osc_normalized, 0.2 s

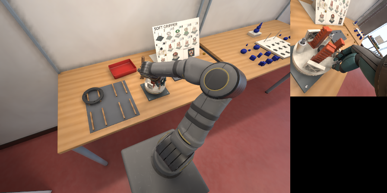R 438 -142 107, 0 -2 -100, 27 -96 2, 8, tips 13 29 105, 20 49 105, 6 49 105. Base. Camera 8 130 662, 55 -22 -80, -38 -93 0

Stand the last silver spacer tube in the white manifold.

[0.004, -0.002, -0.004, 0.000, 0.000, 0.000, 1.00, 0.000, 0.000, 0.000, 0.000, 0.000, 0.000, 0.000, 0.000, 0.000, 0.000, 0.000, 0.000]
